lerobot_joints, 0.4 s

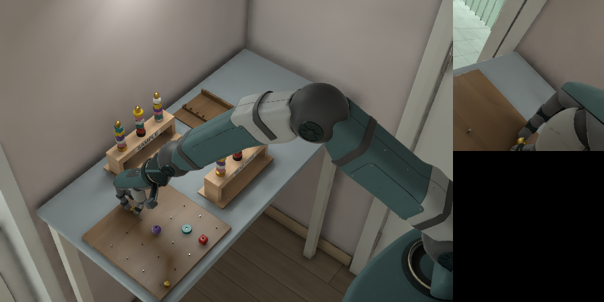R joints -28 49 88 6 8, 641 326 23, -3 8 -100, 93 36 0, 2, tips 15 34 125, 16 58 125, 7 43 71. Torso joints 581. Base. Camera -91 673 1090, 51 -44 -74, -64 -76 2
{"j1.pos": -27.6, "j2.pos": 48.6, "j3.pos": 88.1, "j4.pos": 6.0, "j5.pos": 7.8, "grip.pos": 2, "thumb_x.pos": 15.4, "thumb_y.pos": 34.1, "thumb_z.pos": 124.5, "index_x.pos": 15.9, "index_y.pos": 58.4, "index_z.pos": 125.5, "middle_x.pos": 6.6, "middle_y.pos": 43.5, "middle_z.pos": 71.4, "t1.pos": 581.4, "forward.pos": 0.0, "left.pos": 0.0, "turn_left.pos": 0.0}

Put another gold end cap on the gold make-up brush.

{"j1.pos": -27.4, "j2.pos": 46.7, "j3.pos": 88.8, "j4.pos": 7.1, "j5.pos": 7.6, "grip.pos": 1, "thumb_x.pos": 16.3, "thumb_y.pos": 42.1, "thumb_z.pos": 123.0, "index_x.pos": 17.0, "index_y.pos": 51.5, "index_z.pos": 123.6, "middle_x.pos": 6.6, "middle_y.pos": 43.5, "middle_z.pos": 67.2, "t1.pos": 581.4, "forward.pos": -0.3, "left.pos": 0.0, "turn_left.pos": 0.0}
